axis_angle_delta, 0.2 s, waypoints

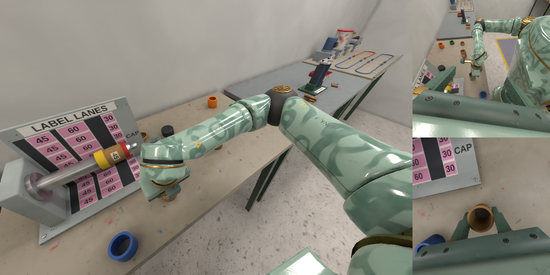R 424 -11 40, 30 8 -95, 25 -97 0, 47. L 329 170 366, 11 -85 -52, -98 0 -21, 110. Base. Camera 180 -33 449, 67 -29 -68, -40 -92 0

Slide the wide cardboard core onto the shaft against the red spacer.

right position: 0.6 -0.4 0.9; rotation: 0.78 0.57 -0.25 3.0; gripper: 4.1
base: 0.0 0.0 0.0
